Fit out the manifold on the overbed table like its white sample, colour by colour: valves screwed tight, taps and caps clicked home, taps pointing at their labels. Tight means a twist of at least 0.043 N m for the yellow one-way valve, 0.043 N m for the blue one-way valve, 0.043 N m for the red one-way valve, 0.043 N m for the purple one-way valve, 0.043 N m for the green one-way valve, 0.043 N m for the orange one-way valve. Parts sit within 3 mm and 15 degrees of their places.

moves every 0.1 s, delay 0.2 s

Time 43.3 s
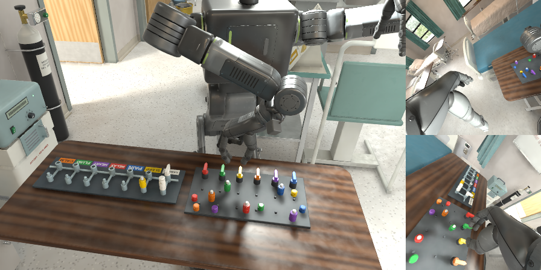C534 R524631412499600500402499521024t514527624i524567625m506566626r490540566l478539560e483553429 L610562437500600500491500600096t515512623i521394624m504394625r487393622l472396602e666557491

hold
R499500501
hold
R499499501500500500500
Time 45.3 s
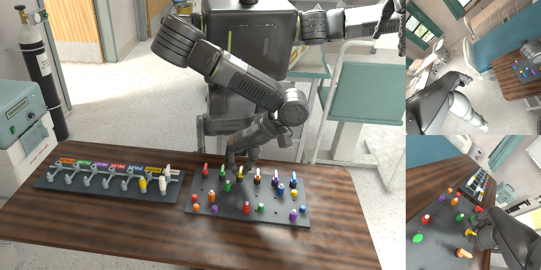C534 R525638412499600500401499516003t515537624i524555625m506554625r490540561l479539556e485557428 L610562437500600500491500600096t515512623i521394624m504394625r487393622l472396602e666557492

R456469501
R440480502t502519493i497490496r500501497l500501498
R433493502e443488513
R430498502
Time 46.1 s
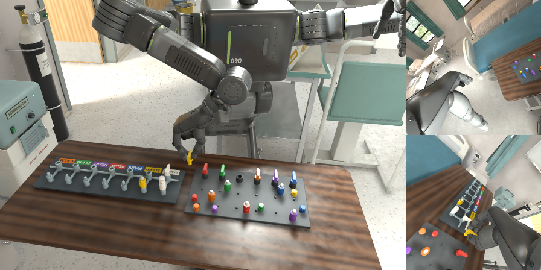C534 R485626413500600500401500516003t515537624i524555625m507554625r490541557l478541551e446547439 L610562437500600500491500600096t515512623i521394624m504394625r487393622l472396602e666557492

R449510502
R468515501
R486515501
hold
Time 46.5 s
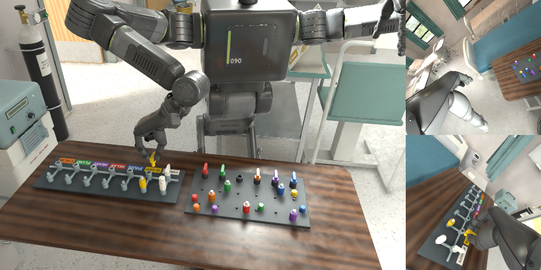C534 R464630413500600500401500516003t515537624i524555625m507554625r490543556l478541551e431550447 L609561437500600500491500600096t515512623i521394624m504394625r487393622l472396602e666557492

hold
hold
hold
R499503500500497500500
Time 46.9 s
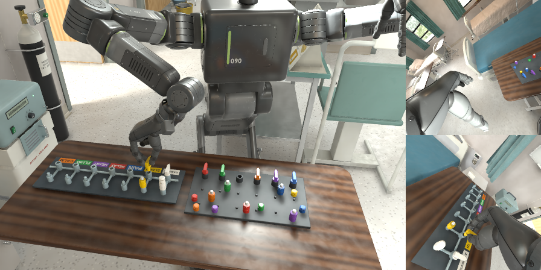C534 R464633413500600500401500516003t515537624i524555625m507554625r490543556l478541551e431551447 L610562437500600500491500600096t515512623i521394624m504394625r487393622l472396602e666557492

R499507500500495500500
R499510501
R499510501
R500509500
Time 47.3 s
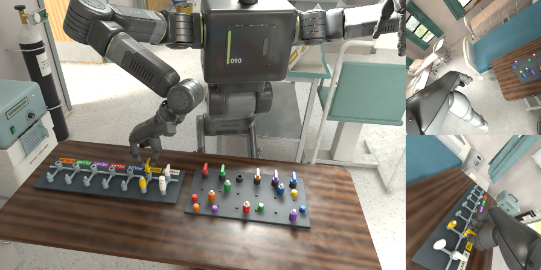C534 R463635413499600500401499511003t515537624i524555625m507554625r490543556l478541551e431552447 L610562437500600500491500600096t515512623i521394624m504394625r487393622l472396602e666557492

R500508500
R499508501
R498510501
R497514501
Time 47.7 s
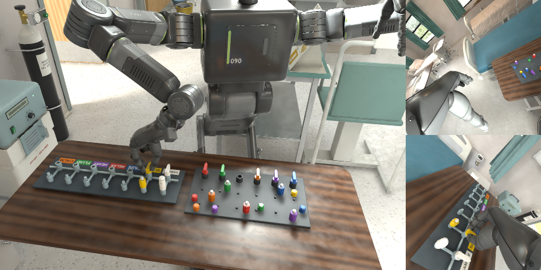C534 R463638413499600500401499511003t515537624i524555625m506554625r490543556l478541551e431554446 L610561437500600500491500600096t515512623i521394624m504394625r487393622l472396602e666557492

R497516501
R497516501e497512498
R497516501e497512498
Re500509497
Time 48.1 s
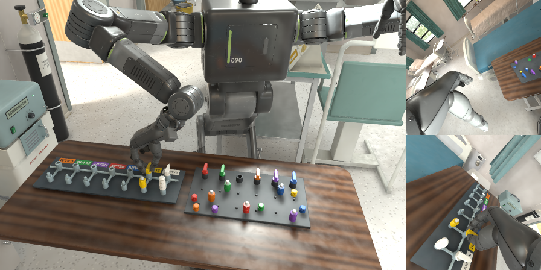C534 R463638413499600498401499511002t514537624i523555625m506554624r490543556l478541551e431555446 L610562438500600500490500600096t515512623i521394624m504394625r487393622l472396602e666557492

hold
hold
R498511501t502515495i499493497m499493497
R499506501t501505498i500497499m500498499
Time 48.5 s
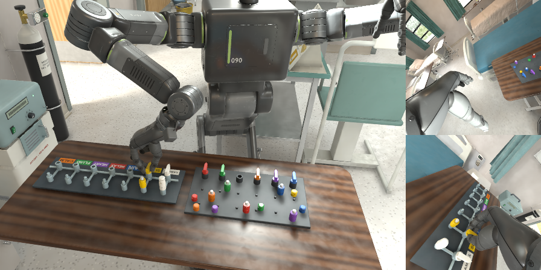C534 R463638413499600498401500511002t514536624i523554625m506553624r490543556l478541551e430555446 L610561438500600500491500600096t515512623i521394624m504394625r487393622l472396602e666557491

R500502501t500499500i500501500m500501500
R501499501t500499500m500501500
R501497500t500499500i499502500m500502500
R501496500500499500500t500498500i500503500m500502500
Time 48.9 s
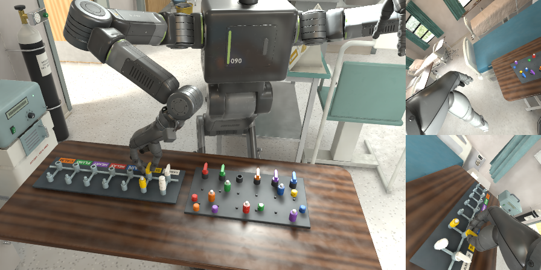C534 R463638413500600500401500512006t514534624i524555625m506555624r490543556l478541551e430555446 L610562437500600500491500600096t515512623i521394624m504394625r487393622l472396602e666557491

R502488500t500494500i500507500m500507500r500499501l500499501
R506481500500495500500t500489500i500512500m500513500r500499502l501498503
R522479497500484500500t501491500i500511500m500512500r500498506l501498505
R539484495500470500500m500508500r500499504
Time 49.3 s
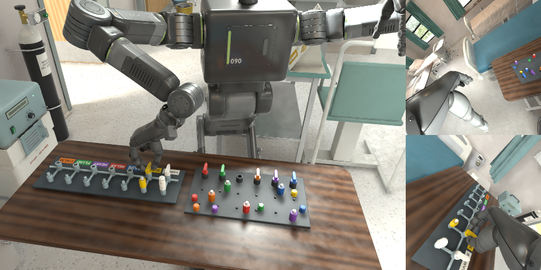C534 R464634413500600500400500509019t514528624i524563625m506562624r490542557l478540552e430553447 L610561437500600500491500600096t515512623i521394624m504394625r487393622l472396602e666557492

R555490492500460500500m500503501e529486485
R560495491500455500500r500498503l500500502e532489484
R563498490500453500500r500498503e532490485
R562500491500453499500r500499503l500500502
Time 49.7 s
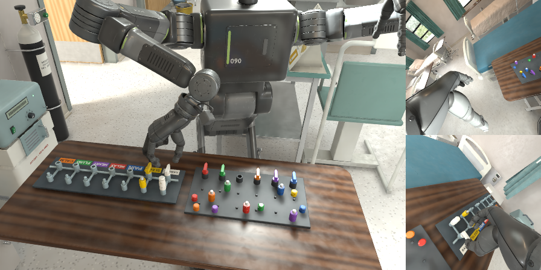C534 R482630410499600500407499463032t515523624i524570625m506570625r490540562l479539556e440548442 L610562437500600500491500600096t515512623i521394624m504394625r487393622l472396602e666557492

R562500491500453499500
R561500491500454499500r500501502l501500502
R561499490500454499500
R561499490500453499500e519500493
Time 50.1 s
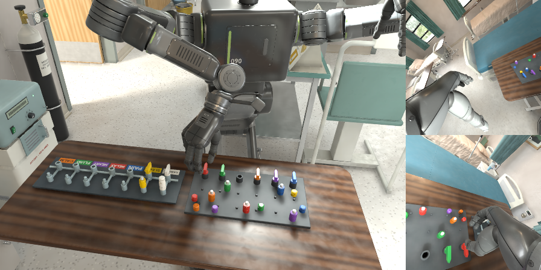C534 R506630406499600500446500416032t515523624i524570625m506570625r490540565l479539559e450547438 L610562437500600500491500600096t515512623i521394624m504394625r487393622l472396602e666557492

R561499490500453499500e517500494
R561499490499454499500
R561500490500454498500
R560500490500454498500
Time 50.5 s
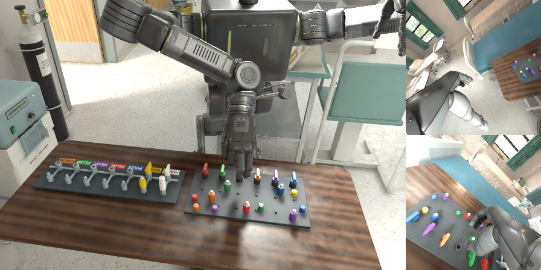C534 R528630403499600500499500400032t515523624i524570625m506570625r490540566l479539559e456547435 L610562437500600500490500600096t515512623i521394624m504394625r487393622l472396602e666557492

R556502490500456498500
R551504491499461499500
R535509493500473499500e521510493
R520512496500484499500
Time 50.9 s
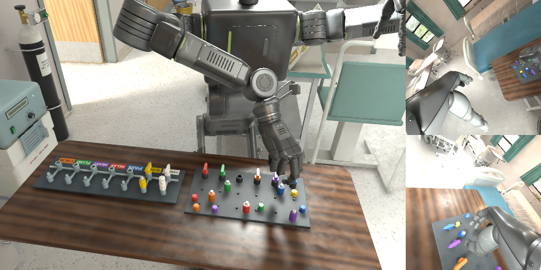C534 R551631399499600500555501417032t515523624i524570625m506570625r490540566l479539559e464550432 L610562437500600500491500600096t515512623i521394624m504394625r487393622l472396602e666557491

R506509498
hold
hold
hold
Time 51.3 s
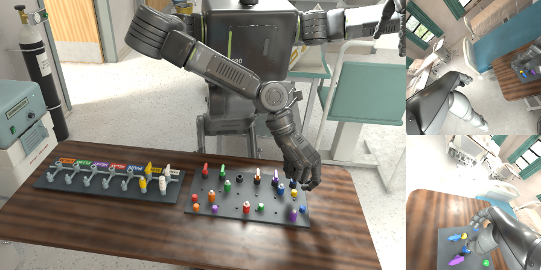C534 R559635398500600500571500430032t515523624i524570625m506570625r490540566l479539559e470554430 L610562437500600500491500600096t515512623i521394624m504394625r487393622l472396602e666557491

hold
hold
hold
R497499500
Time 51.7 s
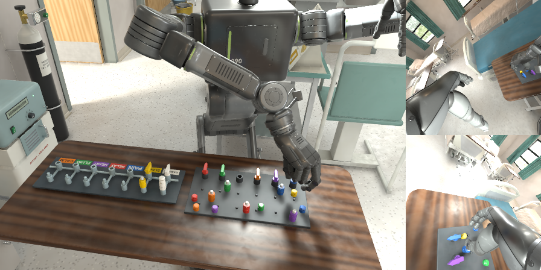C534 R559635398500600500571500429032t515523624i524570625m506570625r490540566l479539559e470554430 L610562437500600500491500600096t515512623i521394624m504394625r487393622l472396602e666557491

hold
hold
hold
R499506501t500502500i500499500m500497500
R499514501t500504500i500496500m500495500
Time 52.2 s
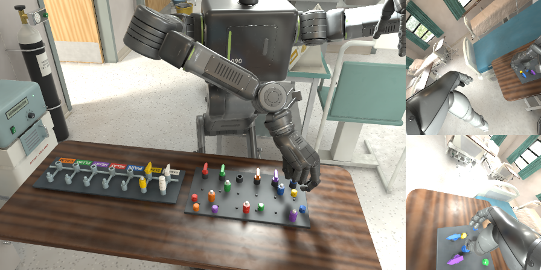C534 R558635398500600500571500429032t515523624i524570625m506570625r490540566l479539559e470554430 L610562437500600500491500600096t515512623i521394624m504394625r487393622l472396602e666557491

R499521501m500495500
R499520501t500503501i500496501m500495500
R499516501t500503501i500496501m500495500
R499510501t500504500i500495500m500495500
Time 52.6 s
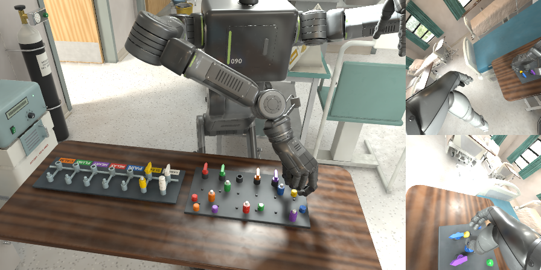C534 R558641398500600500571500429024t515527624i524566625m506565625r490540566l479539559e470557429 L610562437500600500491500600096t515512623i521394624m504394625r487393622l472396602e666557491

R499504501t500506500i500493500m500495500
Rt500506500i500493500m500499500
Rt500505500i500494500m500500499
Rt500506499i500493499
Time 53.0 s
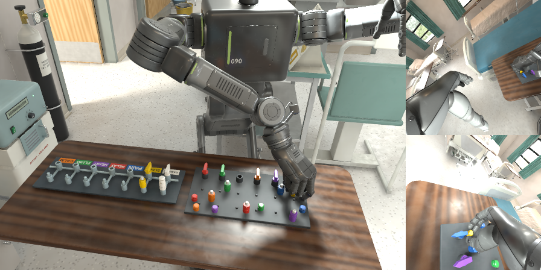C534 R558644397500600500571500429014t515532625i524560626m507561626r490540566l479539559e471561428 L610562437500600500491500600096t515512623i521394624m504394625r487393622l472396602e666557491

Rt500506498i499496498m500495498
R499498501t501511496i498494497m499492497r500500497l500500498
R499489501m499491497
R497476501t503510496i498492497r500500497l501500497
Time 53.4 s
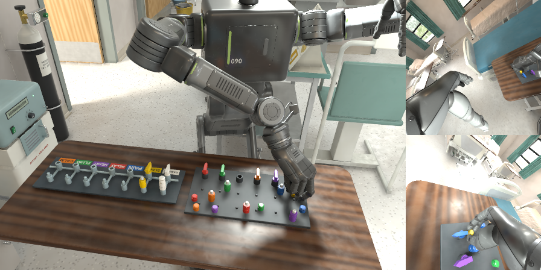C534 R558644398500600500571500429008t514536624i524557626m507560625r490540565l479539559e471561428 L610562437500600500491500600096t515512623i521394624m504394625r487393622l472396602e666557491

R492458500500502499500t504512496i498491497r500500497
R484449501500505500500t503509497i499493497m500498499r500500497l501501497e483465513
R465457501500512500500i499493498r500500497e471468516
R447474502500518500500r500500497l500500498e460477518
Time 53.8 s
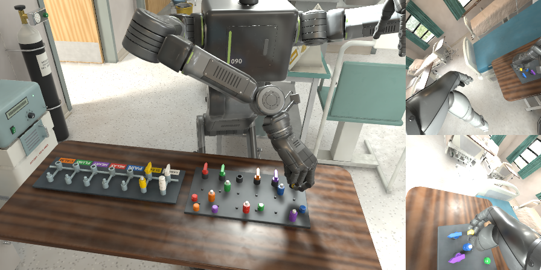C534 R556631398501600500569500427007t514536624i524557625m506557624r490540561l479539556e467552431 L610562437500600500491500600096t515512623i521394624m504394625r487393622l472396602e666557491

R434490502500522500500t503511497m500496499r500501497l500500498
R431496502500523500500t503512497i498491497l500500498
R429499502500523500500t504514496i498490496m500495498l500501498
R431499502500523500500r499501499
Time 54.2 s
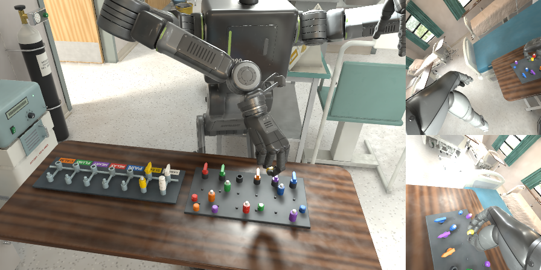C534 R537625398501600500551499414006t514536624i524557626m506558625r491540558l479540553e455546436 L610562437500600500491500600096t515512623i521394624m504394625r487393622l472396602e666557491

R431499503500524501500l500501499
R431500503500524501500r500501499l500501499e452514528
R431500502500523501500
R430500502501524500500e454524533
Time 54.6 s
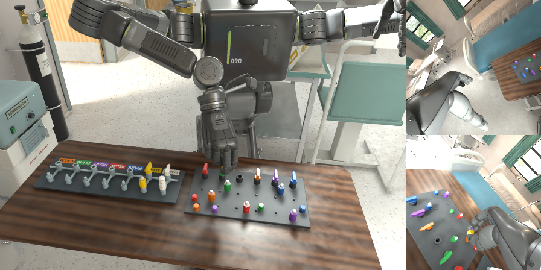C534 R507624399501600499518499402006t515536624i525556625m506557625r490542557l478541551e431549448 L610562437500600500491500600096t515512623i521394624m504394625r487393622l472396602e666557492

R430499502501524501500t504514495r499501499e458523535
R430500502501524501500e465521535
R434502501500522501500e470523534
R441504501500520501500e475522531
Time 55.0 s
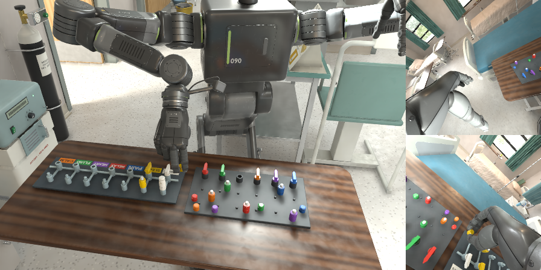C534 R480625400501600500486500401006t515536624i525556625m506557625r490542556l478542551e415558462 L610561437500600500491500600096t515512623i521394624m504394625r487393622l472396602e666557492

R457509501500515501500
R474513501500509501500
R490510500t504512496m500496499
R498505500500501500500t504509497i497492497m500498499
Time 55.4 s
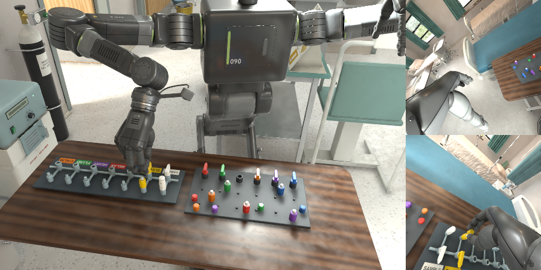C534 R462628400500600500465500406006t515536624i525556625m506557625r490543556l478542551e408565471 L609561437500600500491500600096t515512623i521394624m504394625r487393622l472396602e666557491

R501499500
hold
hold
hold
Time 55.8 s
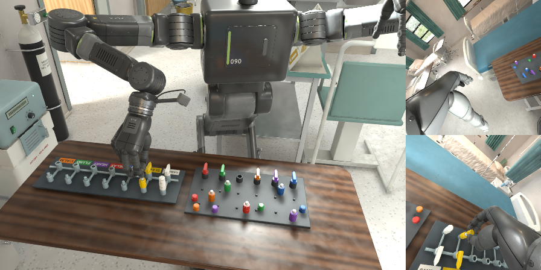C534 R461629400500600500465500407007t515535624i523557626m506557625r490543556l478542551e407565471 L610561437500600500491500600096t515512623i521394624m504394625r487393622l472396602e666557491

hold
R501499499
hold
R501500500
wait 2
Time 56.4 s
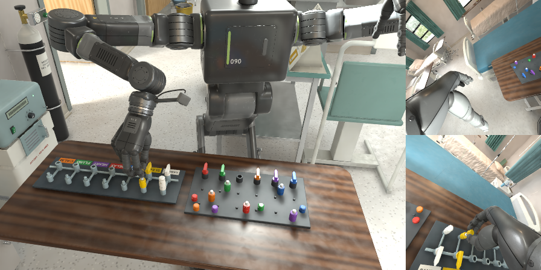C534 R461629400500600500465500406007t515535624i523557626m506557625r490543556l478542551e408565471 L610561437500600500491500600096t515512623i521394624m504394625r487393622l472396602e666557491

Rm500499500
R501500500
R502503500
R502506500
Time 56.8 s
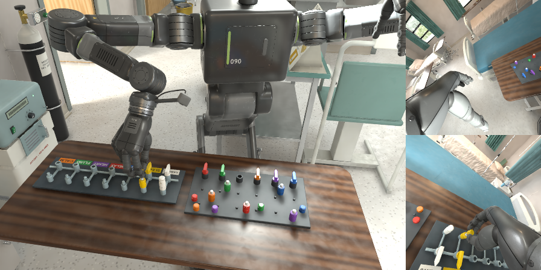C534 R461629400500600500465500406007t515535624i523557626m506557625r490543556l478542551e408565471 L610561437500600500491500600096t515512623i521394624m504394625r487393622l472396602e666557491

R501508500
R500508501
R500506501
R500505501
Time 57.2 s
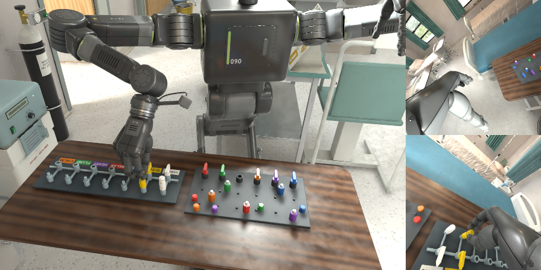C534 R462631400500600500465500406007t515535624i523557626m506558625r490543556l478542551e408566470 L610561437500600500491500600096t515512623i521394624m504394625r487393622l472396602e666557491

hold
hold
Rt503511496m500498499
Rt503513496i498490496m500497499
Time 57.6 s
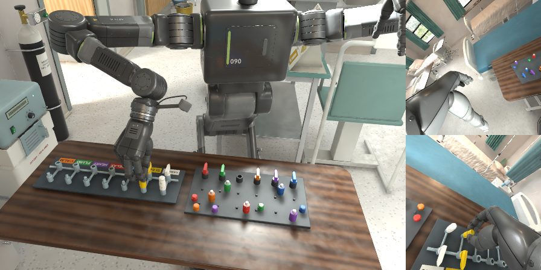C534 R462633401500600500465500406007t515536624i523557626m506558625r490543556l478542551e408566470 L610561437500600500491500600096t515512623i521394624m504394625r487393622l472396602e666557491

Rt503510497i499492497m500498499
R500499500500501500500t501503499i500498499m500499500
Rt500499500i500501500m500501500
Rt500499500i499502500m500502500
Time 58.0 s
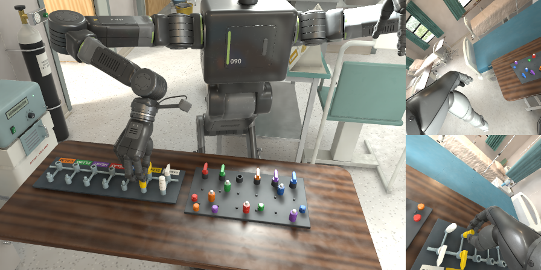C534 R462633401500600500465500406006t515536624i524556625m506558625r490543556l478542551e408566470 L610561437500600500491500600096t515512623i521394624m504394625r487393622l472396602e666557491

R501499499500499500500t500498500i499502500m500502500
R501499499500500500500t501498500i500503500m500503500
R500497500t501494500i500507500m500506500r500499501l500499501
R499493499t500490500i500511500m500510500r501497503
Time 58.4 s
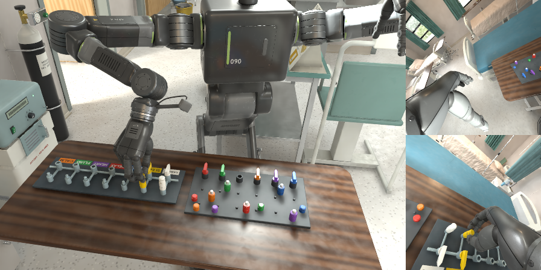C534 R462633400500600500464500407011t515533624i523559625m506560625r490543556l478542551e408566469 L610561437500600500491500600096t515512623i521394624m504394625r487393622l472396602e666557491

R498488497t500492500i500509500r500498506l501498505
R496486491r500499505l501499504
R493488486
R493494486500499500500r500500502l500500502
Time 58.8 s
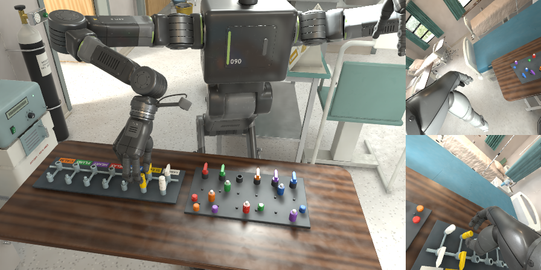C534 R462631400500600500464500407030t515524624i523570625m506569625r490540560l478540554e408566470 L610561437500600500491500600096t515512623i521394624m504394625r487393622l472396602e666557491

R494500490r500500502
R497507495r500500502l500500502
R497512498r500500502
R498515501r500500502l500500502
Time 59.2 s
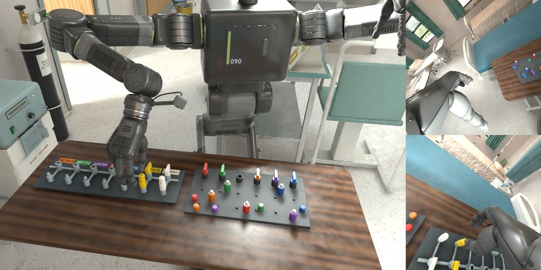C534 R459629395500600500465500406032t515523624i523570625m506570625r490540563l478539557e408565469 L610561437500600500491500600096t515512623i521394624m504394625r487393622l472396602e666557491

R497517502r500500502
R496519501t500501501l501500501
R496520500l501500501
R495520500
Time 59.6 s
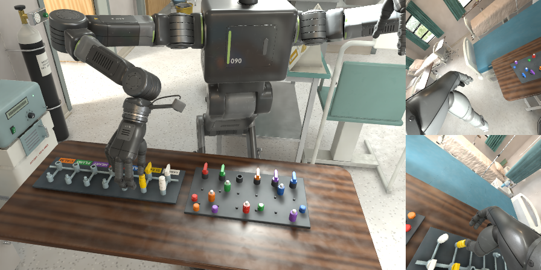C534 R459630395501600499465499406032t515524623i523570625m506570625r490540565l478539559e408566469 L610561438500600500491500600096t515512623i521394624m504394625r487393622l472396602e666557491

hold
Rt501500502
Rt501500502
Rt501500502
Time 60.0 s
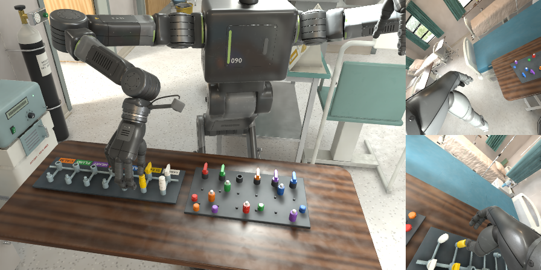C534 R459630394502600500465500406032t515523623i523570625m506570625r490540566l479539560e408566469 L610562438500600500491500600096t515512623i521394624m504394625r487393622l472396602e665557491

hold
R496521502
R497518502
R498512502
R499506501
R500499501
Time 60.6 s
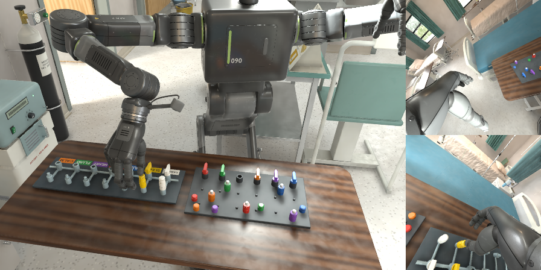C534 R459630394502600500465501406032t515524625i523570625m506570625r490540566l479539560e408566469 L610562438500600500491500600096t515512623i521394624m504394625r487393622l472396602e665557491

R503493501e502492499
R509489501e504492495
R524488502499501501500t500500499e512487484
R542493504
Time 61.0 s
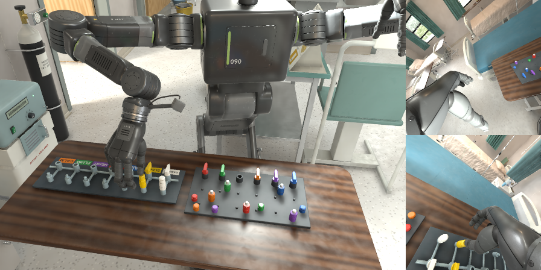C534 R459629394501600500465501406032t515523625i523570625m506570625r490540566l479539560e409564468 L609561437500600500491500600096t515512623i521394624m504394625r487393622l472396602e666557492

R557497503500502501500
R565498503500503500500
R567500503500503500500
R567500504500503500500
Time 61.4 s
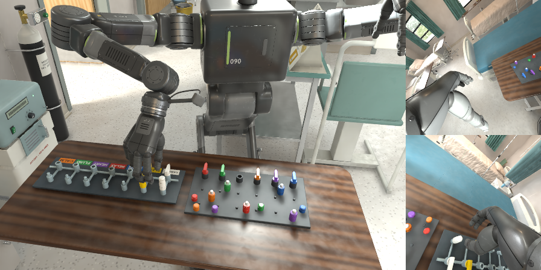C534 R476626395500600500463500407032t515523624i523570625m506570625r490540566l479539560e420559454 L610561437500600500491500600096t515512623i521394624m504394625r487393622l472396602e666557491

R567499504e560490459
R567499504500502500500e563491464
R567499504500502499500e565495469
R567500504500503499500e564500474
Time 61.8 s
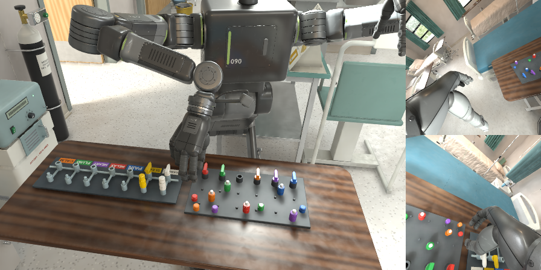C534 R502626397500600500459500409032t515523624i523570625m506570625r490540566l479539560e442555438 L610561437500600500491500600096t515512623i521394624m504394625r487393622l472396602e666557491

R566499504e564501480
R566500505500502500500
R563502504500502500500
R559510504500503500500
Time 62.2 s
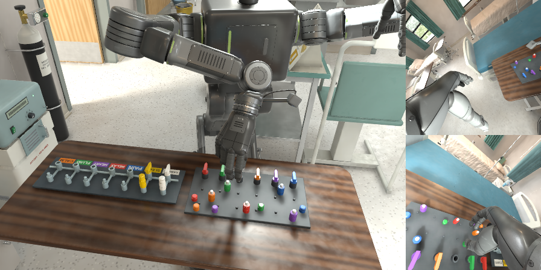C534 R528627398500600500456500410032t515523624i523570625m506570625r490540566l479539560e467555430 L610562437500600500490500600096t515512623i521394624m504394625r487393622l472396602e666557491

R545517504
R525520503499501499500
R508516501
R500509500
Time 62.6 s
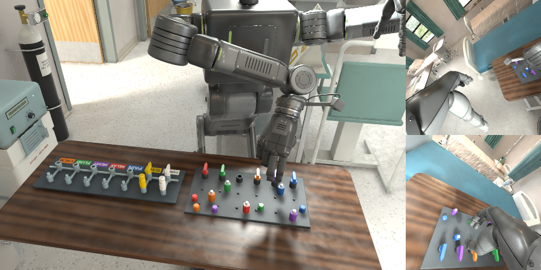C534 R548630399499600500454500411032t515523624i523570625m506570625r490540566l479539560e484559428 L610562437500600500491500600096t515512623i521394624m504394625r487393622l472396602e666557491

hold
hold
hold
hold
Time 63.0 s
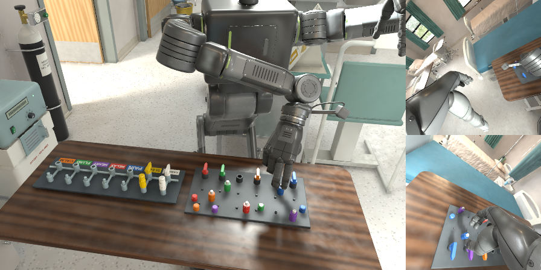C534 R550635399500600500453500411032t515523624i523570625m506570625r490540566l479539560e487562428 L610561437500600500491500600096t515512623i521394624m504394625r487393622l472396602e665557491

hold
R497499501
hold
hold
